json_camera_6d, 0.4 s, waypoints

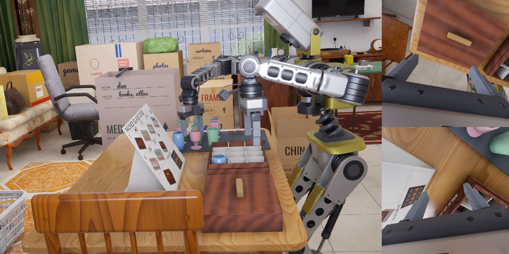R 6 18 1804, 7 97 24, 77 -21 61, 76. L 180 27 1238, 6 97 24, -6 -24 97, 110. Base. Camera 1354, -6 -97 -25
{"right": {"position": [0.006, 0.018, 1.804], "rotation": [-0.640, -0.148, 0.754, 0.766, -0.206, 0.609], "gripper": 0.076}, "left": {"position": [0.180, 0.027, 1.238], "rotation": [-0.996, 0.078, -0.047, -0.065, -0.240, 0.969], "gripper": 0.110}, "base": [0.000, 0.000, 0.000]}

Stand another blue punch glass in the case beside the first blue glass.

{"right": {"position": [-0.057, -0.010, 1.949], "rotation": [-0.639, -0.150, 0.754, 0.766, -0.207, 0.608], "gripper": 0.076}, "left": {"position": [0.179, 0.027, 1.238], "rotation": [-0.996, 0.078, -0.047, -0.065, -0.239, 0.969], "gripper": 0.110}, "base": [0.000, 0.000, 0.000]}
